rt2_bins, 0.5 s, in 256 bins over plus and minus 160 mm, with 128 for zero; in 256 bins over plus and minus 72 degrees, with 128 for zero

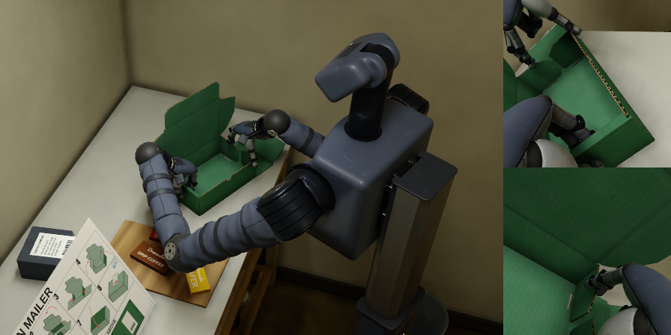R 504 -156 77, 9 -1 -100, 98 -18 9, 96, tips 14 -11 123, 24 102 126, 6 103 124, -10 41 60, -21 40 55. L 533 60 48, 1 0 -100, 9 100 0, 3, tips 16 -37 124, 25 -54 125, 5 -55 126, -10 -43 56, -22 -41 51. Base. Camera -499 1075 1486, 45 -58 -68, -76 -64 4

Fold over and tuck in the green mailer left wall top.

0 127 128 126 128 128 128 3 128 128 127 128 128 128 128 127 128 128 127 131 128 127 130 126 127 110 131 127 131 255 126 129 129 129 123 132 128 130 127 128 128 128 128 128 128 128 128 128
